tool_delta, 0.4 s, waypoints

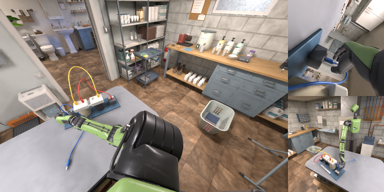R -585 583 424, -53 12 84, -85 -5 -53, 27, tips 15 26 125, 24 67 125, 6 68 125, -10 40 66. Base. Head -77 44. Camera 683, 0 69 72, 100 0 0

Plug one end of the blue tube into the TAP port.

R500500500500500500489t500506499i500496500m500495500r500500500 B500500500
